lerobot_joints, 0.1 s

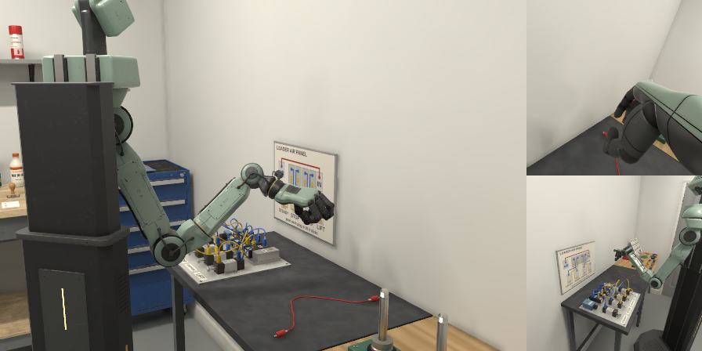R joints 55 16 117 -37 -79 53, 334 -567 206, 19 -49 -85, -41 -83 39, 12, tips 22 34 128, 23 78 130, 8 53 89, -13 48 80. Torso joints 668. Base. Camera -1187 -768 651, 95 24 -19, 25 -97 0
{"j1.pos": 55.0, "j2.pos": 15.6, "j3.pos": 116.9, "j4.pos": -36.8, "j5.pos": -78.6, "j6.pos": 53.3, "grip.pos": 10, "thumb_x.pos": 22.0, "thumb_y.pos": 34.4, "thumb_z.pos": 128.3, "index_x.pos": 23.2, "index_y.pos": 78.5, "index_z.pos": 130.3, "middle_x.pos": 8.1, "middle_y.pos": 52.6, "middle_z.pos": 89.1, "ring_x.pos": -13.3, "ring_y.pos": 48.2, "ring_z.pos": 79.6, "t1.pos": 668.4, "forward.pos": 0.0, "left.pos": 0.0, "turn_left.pos": 0.0}

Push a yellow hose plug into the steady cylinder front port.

{"j1.pos": 46.9, "j2.pos": 12.6, "j3.pos": 124.7, "j4.pos": -40.1, "j5.pos": -81.5, "j6.pos": 44.3, "grip.pos": 11, "thumb_x.pos": 22.2, "thumb_y.pos": 34.2, "thumb_z.pos": 128.0, "index_x.pos": 23.2, "index_y.pos": 78.3, "index_z.pos": 130.9, "middle_x.pos": 8.1, "middle_y.pos": 52.4, "middle_z.pos": 89.0, "ring_x.pos": -13.3, "ring_y.pos": 48.2, "ring_z.pos": 79.7, "t1.pos": 668.4, "forward.pos": 0.1, "left.pos": 0.0, "turn_left.pos": 0.0}
